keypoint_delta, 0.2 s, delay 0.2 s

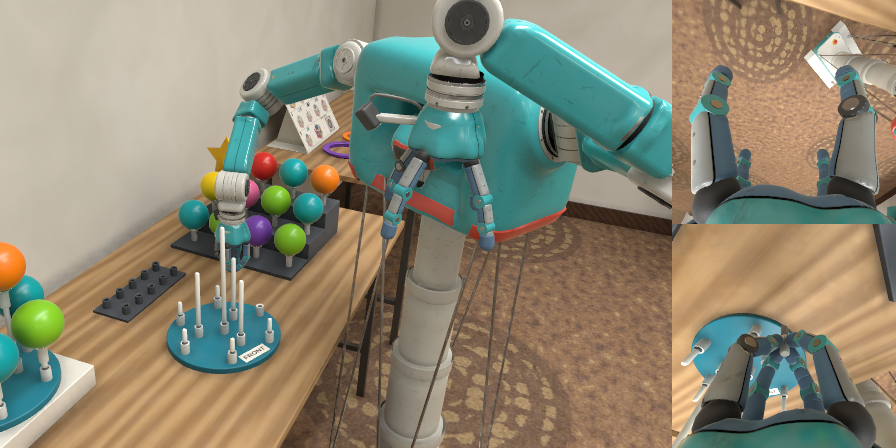R -199 759 1302, 1 100 -1, 98 -1 -21, 4, tips 0 -10 123, 12 0 123, 0 7 122, -6 0 123. L 134 279 624, 0 100 0, -63 0 78, 126, tips 0 73 123, 73 0 123, 0 -73 123, -73 0 123. Base. Camera 1602, 3 43 90, 100 -7 0

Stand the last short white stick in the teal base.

R569494447505499498496499501t500510494i482499490m500487492r516499491 L500500500 B500500500
